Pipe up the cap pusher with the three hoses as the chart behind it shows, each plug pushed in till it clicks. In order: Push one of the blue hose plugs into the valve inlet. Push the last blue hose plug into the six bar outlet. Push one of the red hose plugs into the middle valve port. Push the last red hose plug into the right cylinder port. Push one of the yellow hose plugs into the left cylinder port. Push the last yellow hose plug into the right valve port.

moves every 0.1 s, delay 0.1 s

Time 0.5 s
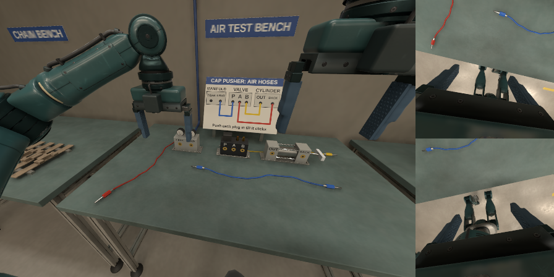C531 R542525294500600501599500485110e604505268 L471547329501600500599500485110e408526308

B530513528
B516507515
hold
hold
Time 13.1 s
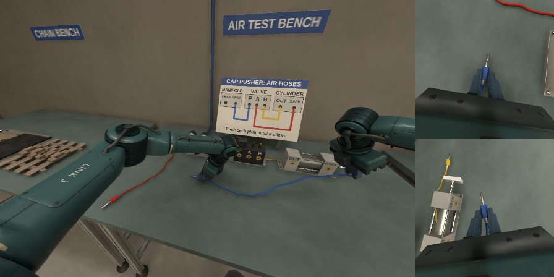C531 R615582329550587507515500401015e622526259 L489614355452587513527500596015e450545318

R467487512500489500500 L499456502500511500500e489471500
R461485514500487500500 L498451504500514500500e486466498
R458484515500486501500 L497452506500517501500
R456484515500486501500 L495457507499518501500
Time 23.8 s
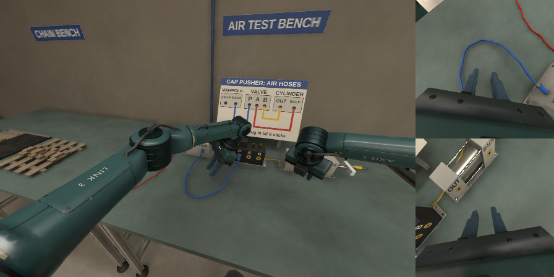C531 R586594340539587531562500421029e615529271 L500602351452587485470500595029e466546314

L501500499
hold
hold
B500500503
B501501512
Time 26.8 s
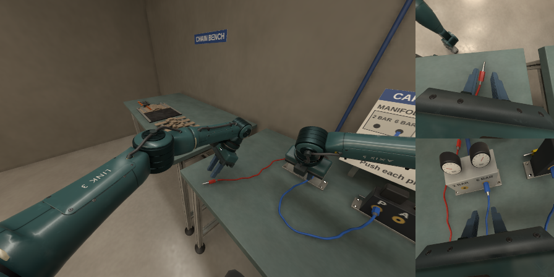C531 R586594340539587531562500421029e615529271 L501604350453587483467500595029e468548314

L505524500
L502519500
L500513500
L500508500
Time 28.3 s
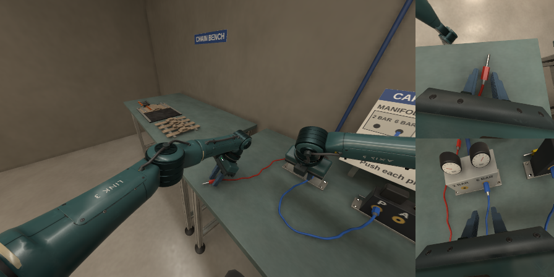C531 R586594340539587531562500421029e615529271 L503616350453587483467501595025e474555311

hold
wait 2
L499500501
R498501503500501500500 L498495500501501500500
R495502506 L496487499500502500500
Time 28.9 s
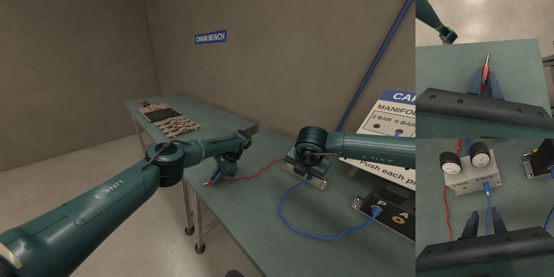C531 R586594340539587531562500421029e615529271 L503616350453587483467501595015e474555311

R493502508500502500500 L493474498500505500500
R492502510500502500500 L489462497500507500500e476471512
R489503514500503500500e494500507 L483456495500510500500e469459511
R485505518500504500500e481503519 L476455492499512501500e465452508
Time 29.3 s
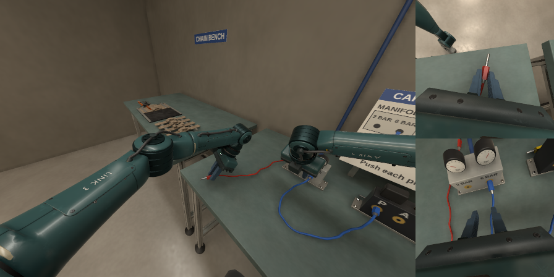C531 R584595343540587529560500420029e612529275 L501606350452587488474499597015e465548315

R483506521500504500500 L468459489499514501500e461448503
R483505523500504500500 L463462487498516501500e457445496
R483506523500505500500 L458467484498517500500e456445490
R482505524501505500500 L456471483498517500500e453452485
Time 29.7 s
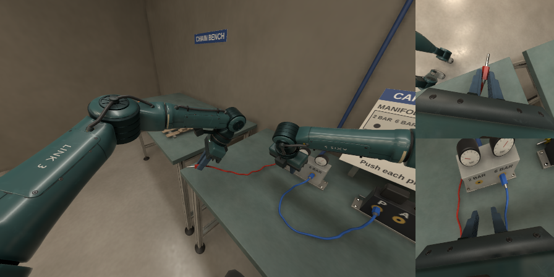C531 R577597351541587527555500416029e603531283 L488588346450587498495499600015e449526316

R482506522501505500500 L454475483499517500500e450466484
R482506522501504500500 L454476483499518501500e446477482
R483506521500504500500 L454475483499519501500e445483478
R485505520500504500500 L455476483499518500500e445488474
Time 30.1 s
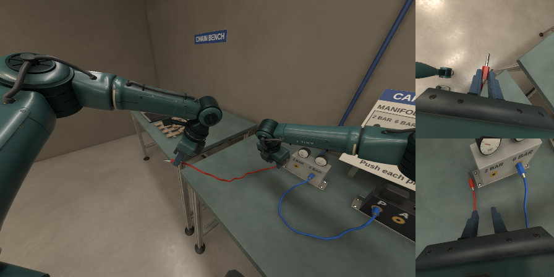C531 R570600361544587524548500412029e591534291 L470576338451587511522499598015e427510309

R488503515500503500500 L458478485499517500500e448493473
R491502511501502500500 L463480487499515500500e455497474
R494502508501502500500 L474485490499511501500
R496502506 L484491494500507501500
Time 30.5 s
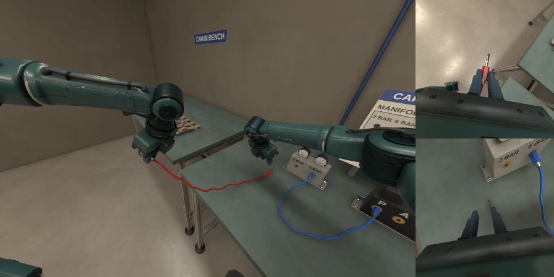C531 R564601368545587522544500410029e580537296 L452567332456587523546500589015e405507298

R498502504 L493496498
R499501503 L497498499500501500500
hold
hold
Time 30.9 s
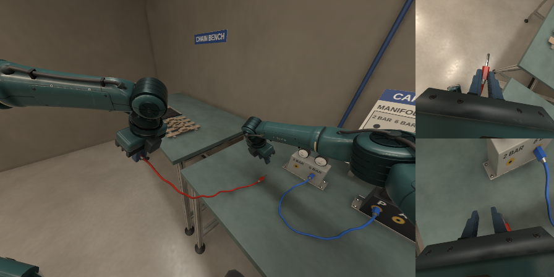C531 R563602370545587521543500410029e577539297 L447564330457586526551500586015e400507294

hold
hold
hold
R498501494500498500500
R495503487500496500500
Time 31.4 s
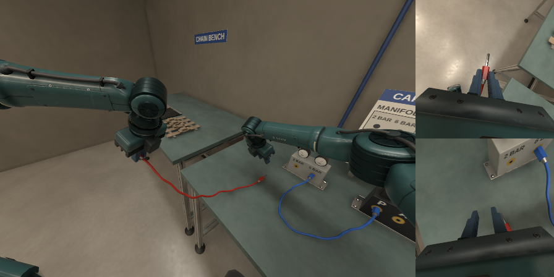C531 R563602370545587522543500410029e577539297 L447564330457586526551500586015e399507294

R490506478500492500500
R487509470500489500500
R487514469500489500500
R489518473500490500500
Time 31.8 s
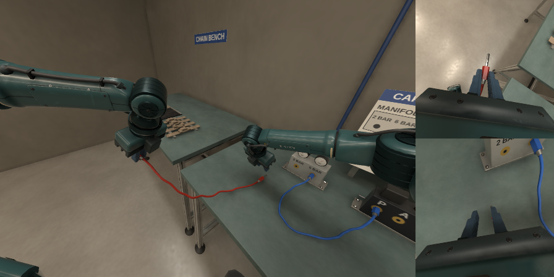C531 R559605360542587528554500416029e585537294 L447564330457586526551500586015e399507294

R493521484499494500500
R497521494
R499516499
R500509500
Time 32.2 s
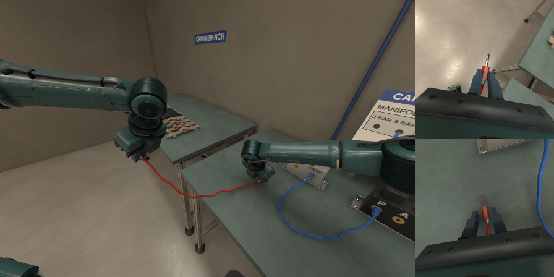C531 R556614354540587530560500420029e588539293 L447564330457586526551500586015e399507294

R500505500
hold
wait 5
R501501499
R501502499500499500472
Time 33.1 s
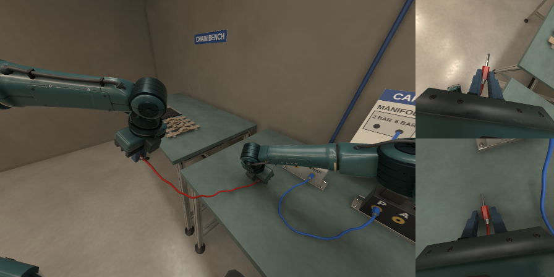C531 R556616354540587530560500420029e588541293 L447564330457586526551500586015e399507294

R501502499
hold
hold
R501501500
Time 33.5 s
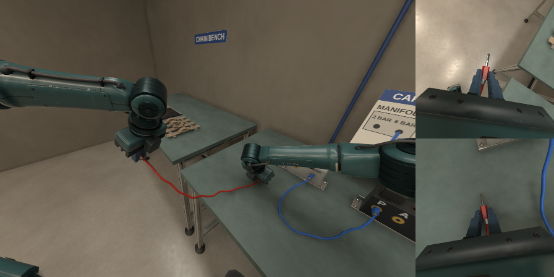C531 R556616354539587530561500421015e588541293 L447564330457586526551500586015e400507294

R501496500 L503500501500502500500
R501488500 L506500502500505500500
R501474499 L510500503500510500500
R501462497 L515499504500514500500
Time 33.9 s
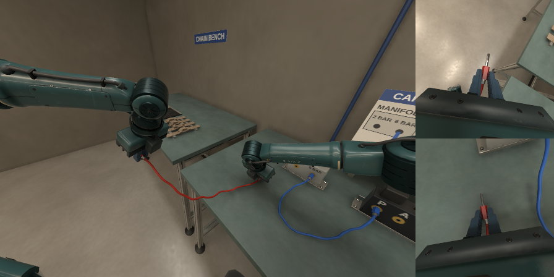C531 R557612353540587530561500421015e589539293 L449564331458586528556500583015e400507294

R502455492500498500500 L519499505500516500500
R503454486500496500500 L521499506499518499500
R505455478500495500500 L521500506499519499500
R508459471500494499500 L521500505500519500500
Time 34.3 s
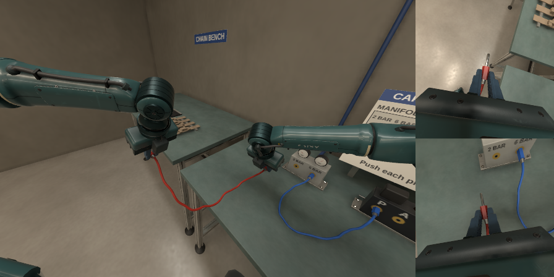C531 R558593349538587532564500423015e594530289 L457564333467587537575500567015e402507296

R510463465500492499500 L521500505501519500500e507498502
R511466462499491500500 L522499505500519500500e505497501
R510467460499490500500 L522499505500519499500
R510468459499490500500 L521499505500519499500
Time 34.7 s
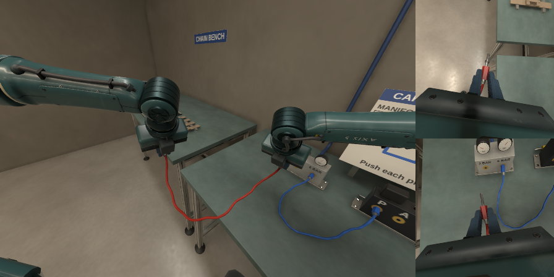C531 R562577334534586537573500432015e605521278 L466564335478587545590500543015e405506297

R509470462499491500500 L519500504500518500500
R509474467499493500500e519490470 L518499503500515500500
R507481476499495500500 L514500503500511500500
R504488485499497500500 L508500502500507500500
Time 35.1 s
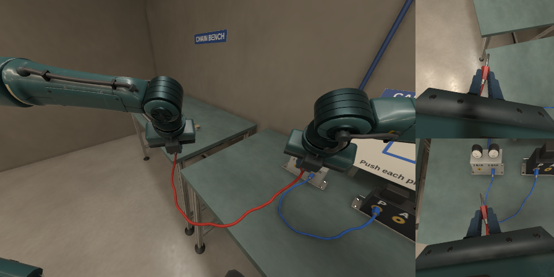C531 R565565318529586541581500442015e616516264 L474563337490587549598500520015e406507299

R501495493500498500500 L503500501
hold
hold
hold
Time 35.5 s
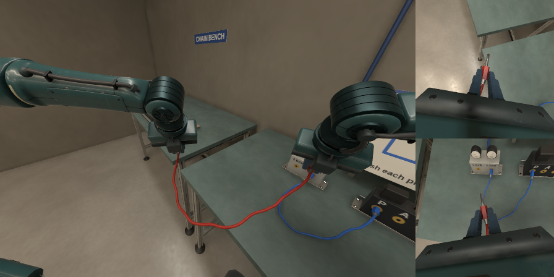C531 R566563315528586542583500444015e618515260 L476563337492586550599500516015e406508299

hold
B500499499
B499496496
B498492491
B496487486
B495482482
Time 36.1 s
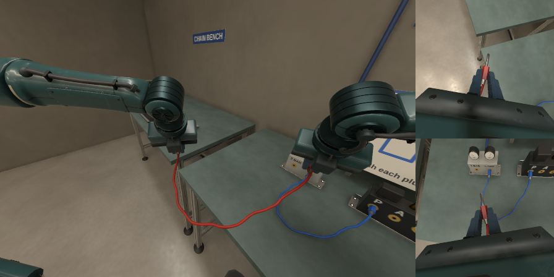C531 R566563315528586542583500444015e618515260 L476564337492587549599500516015e406508299

B494478478
R501500500 B493475474
B492472470
B492469467
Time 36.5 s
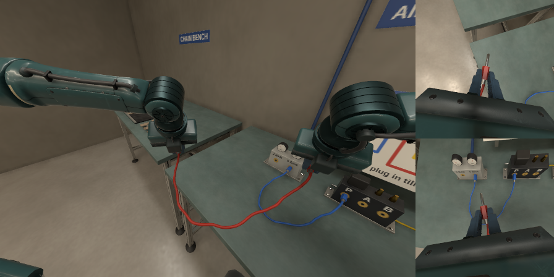C531 R566563315528586542583500444015e618515260 L476563337492587549599500516015e406508299

B491466465
B490465463
B489464461
B489462460
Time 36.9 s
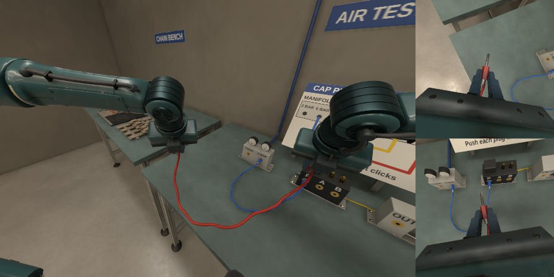C531 R566564316528587542583500444015e618515260 L475563337492587549599500516015e406508299

B489462460
B489462460
B490463461
B490464462
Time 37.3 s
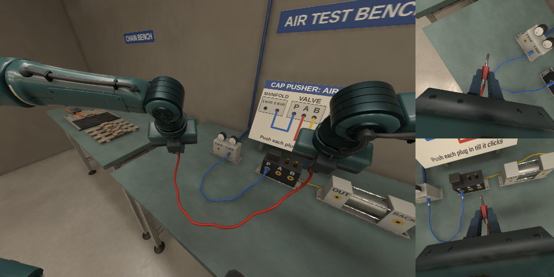C531 R566564316528587542583500444015e618515260 L475563337492586549599500516015e406508299

B490466464
B491469467
B492471470
B493474473
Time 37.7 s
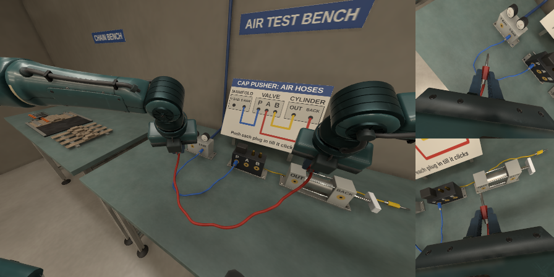C531 R566563316528586542583500444015e618515261 L475563337492586550599500516015e406508299

B494478477
B495482481
B496486485
B498490489
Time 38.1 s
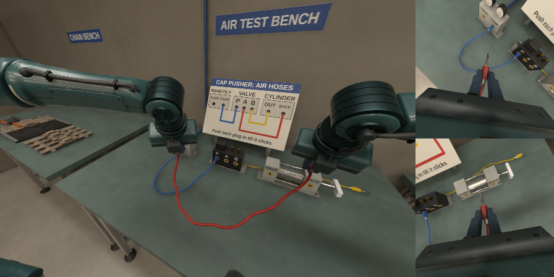C531 R566563316528586542583500444015e618515261 L475563337492586550599500516015e406508299

hold
hold
hold
hold
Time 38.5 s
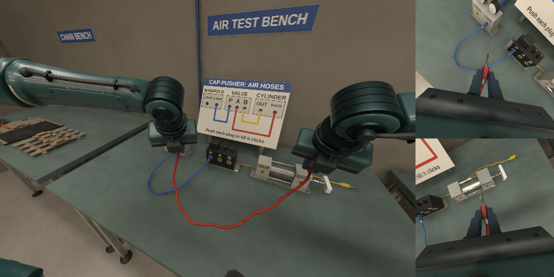C531 R566563316528587542583500444015e618515260 L475563337492586550599500516015e406508299

hold
hold
R501505501500499500500 L504504502500502500500
R504511501500498500500 L509510504500505500500
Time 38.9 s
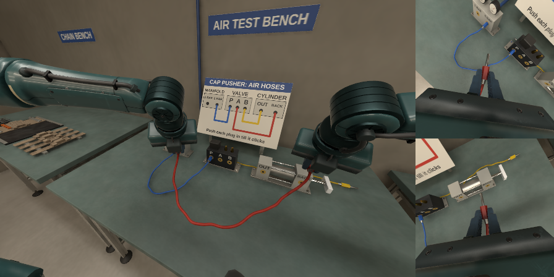C531 R566563316528586542583500444015e618515260 L475563337492586550599500516015e406508299

R508521502500497500500 L519520509500509500500
R510529503500496500500 L526528513500513500500
R512536504500495500500 L532534515500517500500
R514539504500494500500 L536538516500519499500e521518517
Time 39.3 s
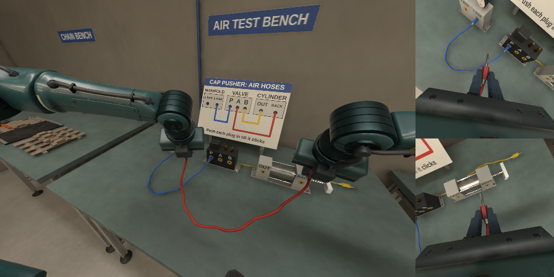C531 R569572317526586543585500447015e621520259 L483571341498586550600501504015e411511304

R515541504500494500500 L537539516500519499500
R515542505500494500500 L536538516500519500500
R514539507500494500500e505516494 L533536516500517500500
R512535509500495500500 L529535517500515499500
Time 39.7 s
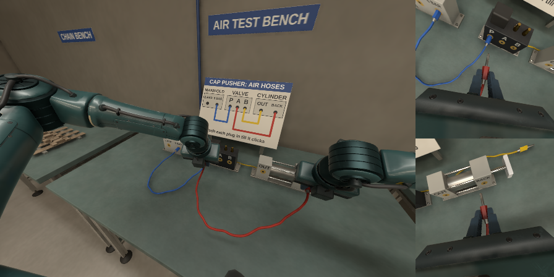C531 R575589319523587545589500455015e625530255 L498587348511587549597501477015e420520311

R510530510500497500500 L522532517500511499500
R508526510 L516529516500507499500
R505518509500499500500 L510521512e513512505
R503511506 L505513508501501500500
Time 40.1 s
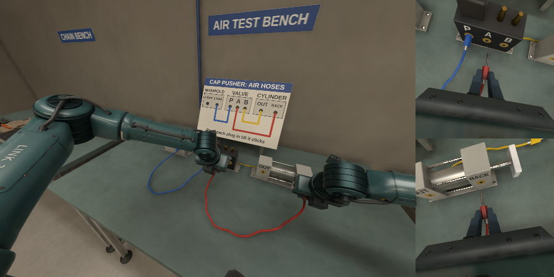C531 R579602323520587546591500459015e626535255 L508602355519587546592500461015e428529315

R501505503 L502506505501501500500
R500502501 L501503502
hold
hold
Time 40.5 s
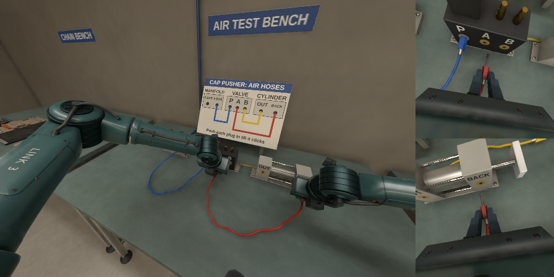C531 R580606325520587546592500460015e626536256 L509606357520586546592500460015e430532316

R500500500
L500500500
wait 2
R503499503 L498499503
R505498506 L496497507499500500500
R506497507 L495496511
R505498507500499500500 L497497513
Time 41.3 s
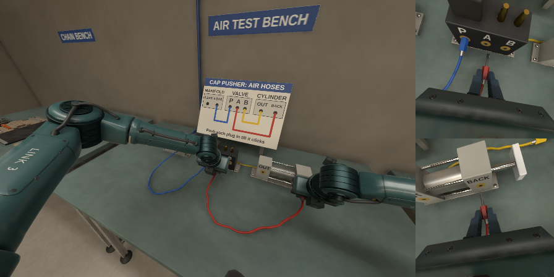C531 R581606326520587546592500460015e626536256 L509605359520587546592500460015e429532316

R505499508 L500499512
R504500508 L503499510
R503500507 L503500508
R502500506 L503500506
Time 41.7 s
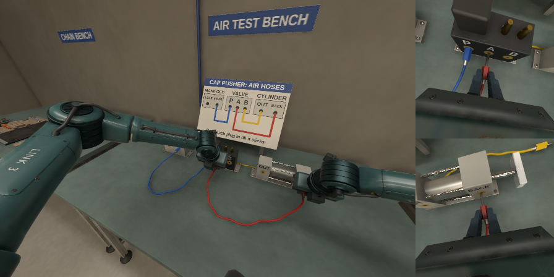C531 R583605329520587546592500461015e625536256 L508604364520587545592500460015e430532316

L502500504
R500500502
hold
hold
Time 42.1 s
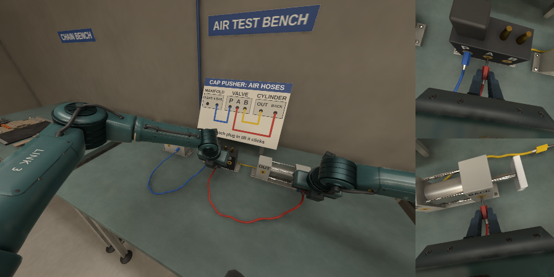C531 R584605331520587546592500460015e625536257 L509605365520587545592500460015e431533317

R501500505 L502500505
R503500510 L504500510
R505500513 L506500513
R506500516 L507500515501500500500
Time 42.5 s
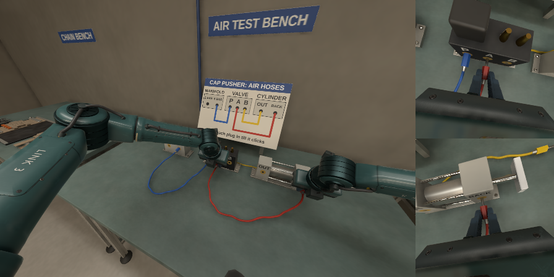C531 R585605333520587545592500460015e625536259 L510605368520587545592500460015e433534318

R506500515 L507500515502500499500
R507501518 L508500518e509501501
R506501517503500499500 L508500518
R503500511
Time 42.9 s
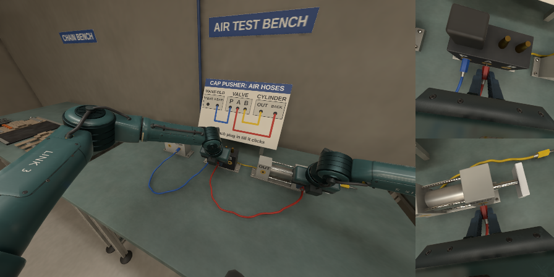C531 R586605336520587545592500460015e624536260 L512605371519588544592500460015e436534318

hold
R503500509
L504499508
R502500506502499500500 L503499506
R500500503 L501499502501500499500
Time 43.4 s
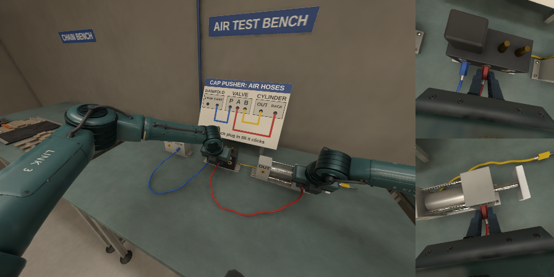C531 R586605337520587545592499460015e624536261 L512605371519588544592500460015e436534318

R499500501501500500500 L500499500
R498500499 L500499498
L500499498
hold
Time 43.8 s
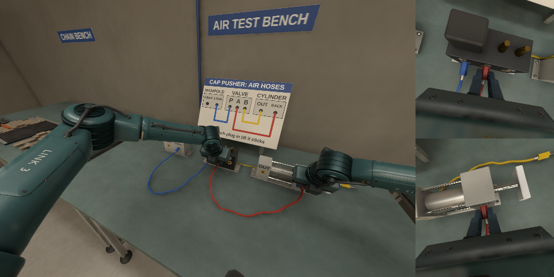C531 R586605336520587545592499460015e624536259 L511605370520587545592500460015e435533317

hold
R498500499500499501514 L499499498500500500514
hold
R500499499500500500500
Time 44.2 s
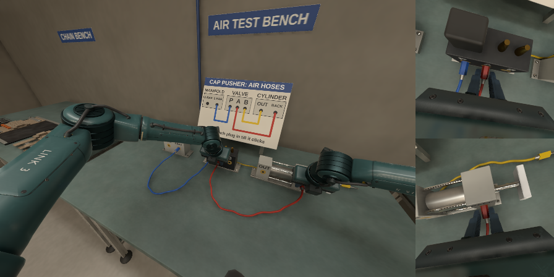C531 R585605336519587545592500460024e624536259 L511605370520587545592500460024e435533317

L500500500
R500497499 L500498499
R499492496 L498493497
R498483492e502492494 L496484493
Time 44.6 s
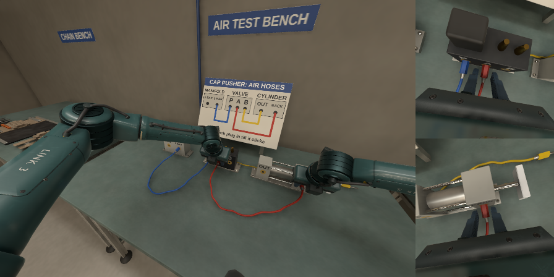C531 R585604335520587545592500460029e624536259 L511604369520587545592500460029e434533317

R498473487500501500500e503487490 L493475489
R504468487500506500500 L489471485500498500500
R514472490500512500500 L484474481500494500500
R522480496500516500500 L481484480500490500500
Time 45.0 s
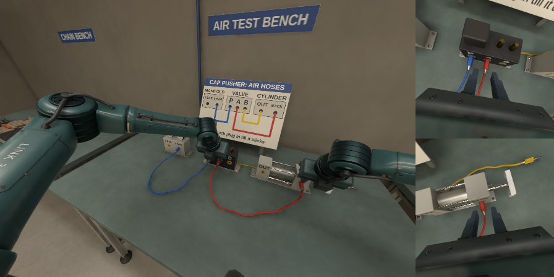C531 R586593330522587544589500455029e626532255 L507593364519587546593500462029e429527315

R525489500500518500500 L481496483500488500500e488488494
R526495503500519500500 L483504487500489500500e494492496
R527497504500519500500 L489505492500492501500e496497498
R527497504500518500500 L494503496500495501500
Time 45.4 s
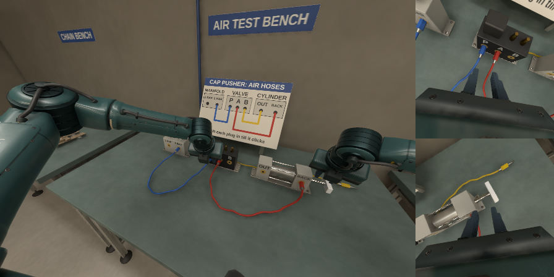C531 R597588330533587537574500433029e626530253 L500591357512587549597500477029e424522313

R526498504500518499500 L498501498
R526499504500518499500
R526499504500518500500
R526499504501518500500
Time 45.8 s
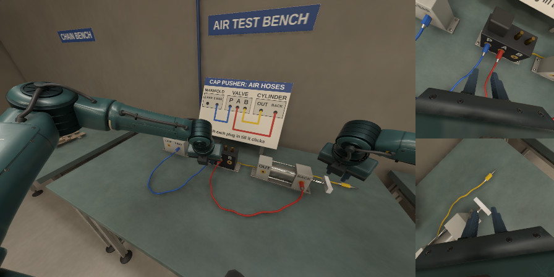C531 R609587332542587526554500416029e625530255 L499591357510587549598500480029e424522313

R525500504501518499500
R524502505500518499500e494497511
R524504505500518500500
R524505506500518500500
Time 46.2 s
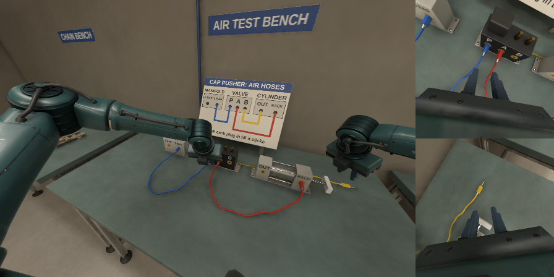C531 R619588334548587514529500404029e624530259 L499592357510587549598500480029e424522313

R523508507500518500500
R522509509500518500500
R522512509500518499500
R521514510500518499500
